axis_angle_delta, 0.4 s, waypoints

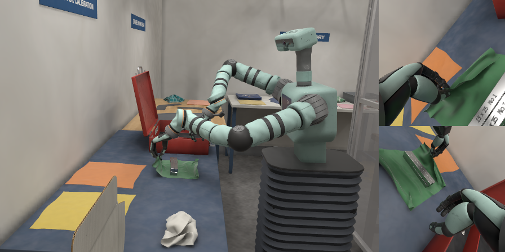R 486 -56 99, -8 -2 -100, 96 27 -8, 24, tips 13 21 104, 18 58 105, 3 58 105. L 649 136 66, 3 0 -100, -100 9 -3, 0, tips 13 -36 103, 18 -47 105, 3 -45 104. Base. Camera 457 1514 528, 5 -97 -23, -100 -6 4

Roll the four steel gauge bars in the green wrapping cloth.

right position: 0.0 0.0 0.0; gripper: 2.4; thumb: 0.0 0.0 0.0; index: 0.0 0.0 0.0; middle: 0.0 0.0 0.0
left position: -2.8 -0.2 1.7; rotation: 0.08 -0.59 -0.80 2.1; thumb: 0.1 -0.6 -0.2; index: -0.1 0.6 -0.2; middle: 0.0 0.1 0.0
base: 0.0 0.0 0.0
